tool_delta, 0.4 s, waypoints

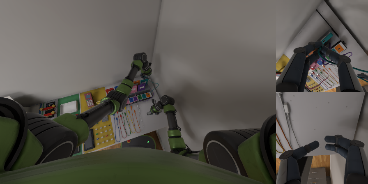R 138 879 254, 0 100 0, 95 0 31, 13, tips 0 -15 129, 12 15 131, -12 15 131. L 56 745 547, -8 98 19, 84 17 -51, 0, tips 0 4 143, 12 -8 147, -12 5 142. Base. Head 3 62. Camera 953, 0 88 47, 100 0 0

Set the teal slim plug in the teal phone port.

R500500501500500500501t500500500i500500501m500500501 L502502505500500501500t500468476i500532480m500518487 B500500500 E500500
